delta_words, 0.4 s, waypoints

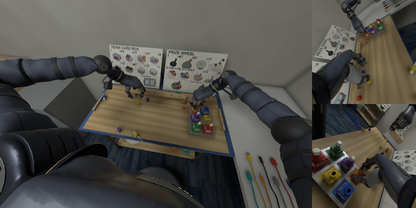R 258 528 390, 0 100 0, -99 0 -15, 19, tips 15 30 124, 24 64 125, 6 65 125, -10 40 65, -21 39 59. L -110 431 386, 0 100 0, -98 0 -21, 34, tips 14 -22 125, 24 -71 125, 6 -71 126, -10 -40 66, -21 -39 59. Base. Head 23 53. Camera 625, 0 79 61, 100 0 0

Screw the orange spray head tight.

R down 1 cw 36 close 17t502519494i499491497m500490496r500500496l501501496 L right 0 close 1t500499500i500500500m500500500r500500500l500500500
